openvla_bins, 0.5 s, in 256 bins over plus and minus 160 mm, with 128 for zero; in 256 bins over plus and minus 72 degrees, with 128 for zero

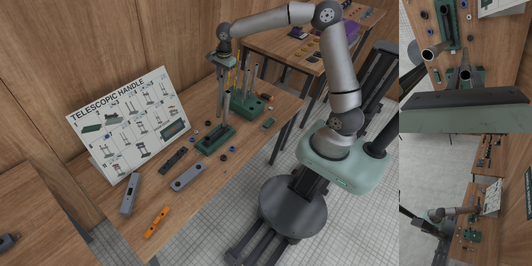R 105 -259 1128, 0 67 74, -72 -51 47, 24. Base. Camera 1633, 0 -67 -74

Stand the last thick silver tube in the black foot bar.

99 171 60 128 128 128 33 128 128 128
